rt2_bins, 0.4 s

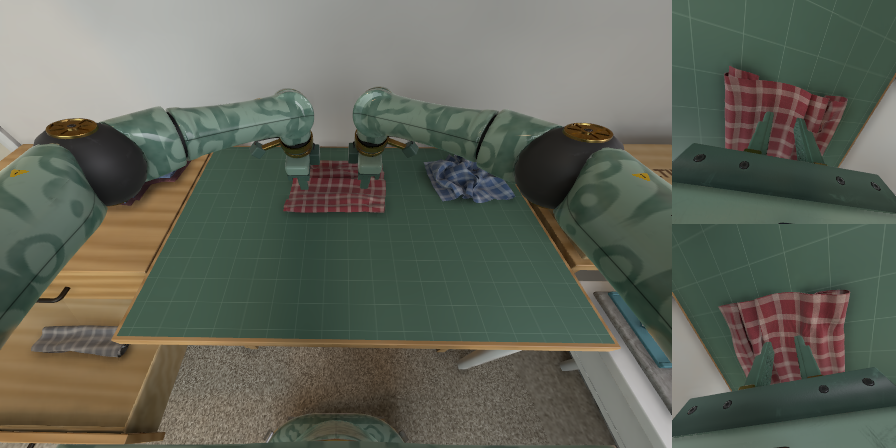R 671 -72 849, 25 0 -97, -97 1 -25, 30. L 669 82 847, 25 -1 -97, 97 -1 25, 30. Base. Head 0 52. Camera 178 0 1281, 62 0 -78, 0 -100 0

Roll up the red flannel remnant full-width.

0 98 129 135 128 167 128 161 98 128 136 129 166 128 161 128 128 128 128 128
